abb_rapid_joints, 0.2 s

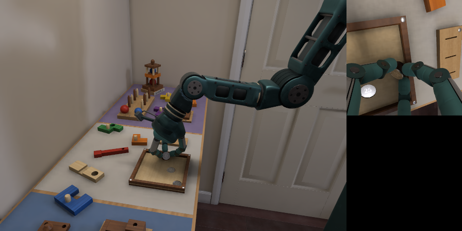R joints -60 13 85 10 -66 132, 330 366 33, 31 -11 -94, 16 -97 17, 16, tips 0 -21 152, 5 3 151, -19 11 152. Torso joints 811. Base. Camera -198 695 477, 74 -49 -45, -54 -84 4
MoveAbsJ [-59.6,13.1,85.0,9.8,-65.8,131.8], vmax, fine, tool0;
g_MoveTo 15.6;
Set_thumb [0.0,-21.2,152.4];
Set_index [4.6,2.7,151.0];
Set_middle [-18.8,10.9,152.1];
Set_torso [811.3];
Set_base [0.0,0.0,0.0];

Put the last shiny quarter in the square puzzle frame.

MoveAbsJ [-59.6,13.1,84.5,9.9,-65.3,131.7], vmax, fine, tool0;
g_MoveTo 13.6;
Set_thumb [0.0,-20.4,152.0];
Set_index [4.5,2.2,150.9];
Set_middle [-17.6,10.3,151.4];
